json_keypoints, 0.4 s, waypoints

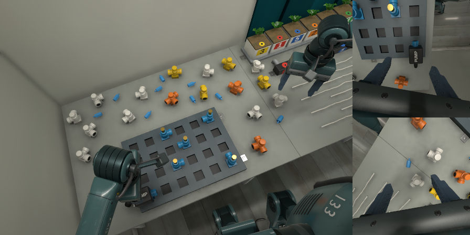R 450 -127 168, -13 8 -99, 51 86 0, 80. L 285 412 175, 0 0 -100, -99 14 0, 80. Base. Camera 147 300 798, 44 -5 -90, -24 -97 -6
{"right": {"points": [465.2, -136.3, 286.5, 424.7, -169.8, 167.6, 475.5, -83.7, 168.1]}, "left": {"points": [285.0, 412.9, 295.4, 235.2, 419.6, 175.5, 334.2, 405.4, 175.4]}, "base": [0.0, 0.0, 0.000]}

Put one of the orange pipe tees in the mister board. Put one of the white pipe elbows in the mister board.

{"right": {"points": [492.9, -149.7, 232.4, 443.1, -170.0, 114.0, 509.3, -95.0, 115.5]}, "left": {"points": [306.7, 522.6, 241.8, 259.1, 507.8, 121.8, 354.5, 537.8, 121.9]}, "base": [-0.2, 0.2, 0.000]}
